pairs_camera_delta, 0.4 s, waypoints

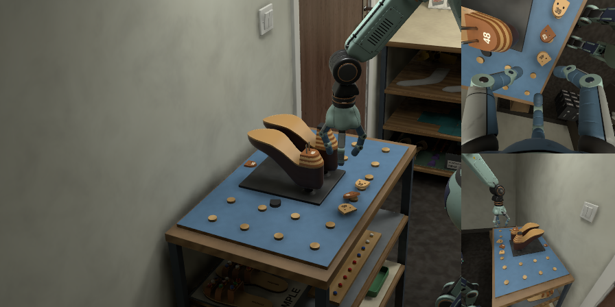R 302 1 1684, 5 87 48, 74 29 -60, 58, tips 0 -37 146, 32 18 146, -32 19 146. Base. Camera 1001, -7 -88 -47

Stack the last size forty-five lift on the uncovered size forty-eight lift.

position x=+20 y=+95 z=+34 rotation rx=-0.9 ry=-27.5 rz=-15.0 grip=-1 thumb thumb_x=+0 thumb_y=+0 thumb_z=+0 index index_x=+0 index_y=+0 index_z=+0 middle middle_x=+0 middle_y=+0 middle_z=+0 | base forward=+0 left=+0 turn_left=+0.0
